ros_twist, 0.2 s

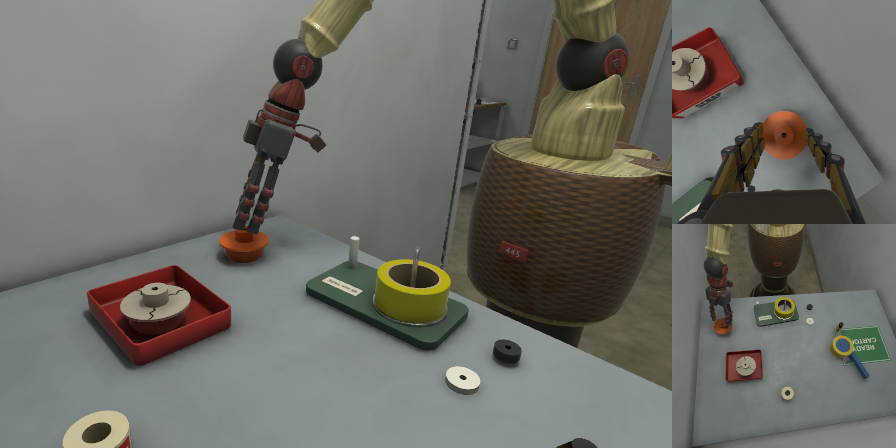R 652 -309 86, 29 -15 -95, -44 -90 0, 66. Base. Camera 1083 379 396, -64 -67 -37, -74 67 6

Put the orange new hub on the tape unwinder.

twist: {linear: {x: -0.002, y: 0.003, z: -0.082}, angular: {x: 0.00, y: -0.02, z: 0.04}}
gripper: {position: 0.049}
cmd_vel: {linear: {x: 0.000, y: 0.000}, angular: {z: 0.00}}
